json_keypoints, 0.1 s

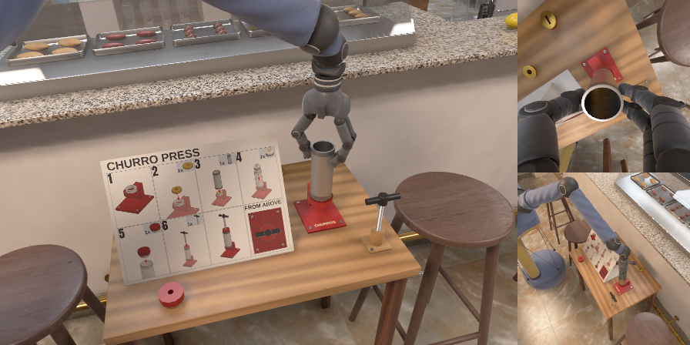R 401 -1092 209, 0 1 -100, -67 -75 0, 50, tips 0 -40 176, 15 33 178, -15 32 178. Base. Camera -351 -673 758, 78 -25 -57, -34 -94 -5
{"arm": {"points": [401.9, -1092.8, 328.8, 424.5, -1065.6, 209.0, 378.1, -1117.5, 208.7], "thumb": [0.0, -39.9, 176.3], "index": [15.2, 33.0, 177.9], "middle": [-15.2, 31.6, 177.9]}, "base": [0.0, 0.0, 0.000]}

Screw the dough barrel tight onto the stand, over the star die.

{"arm": {"points": [402.5, -1093.2, 327.9, 424.3, -1075.6, 208.1, 379.9, -1108.0, 207.8], "thumb": [0.0, -28.8, 174.4], "index": [15.2, 23.8, 176.1], "middle": [-15.2, 22.7, 175.7]}}
